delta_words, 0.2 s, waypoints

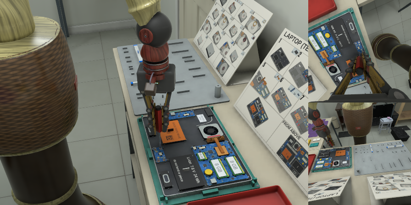R -13 581 746, 1 100 0, -99 0 13, 16. Camera 1539, -3 56 83, 100 5 0

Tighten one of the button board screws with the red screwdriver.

R down 2 cw 20 close 16
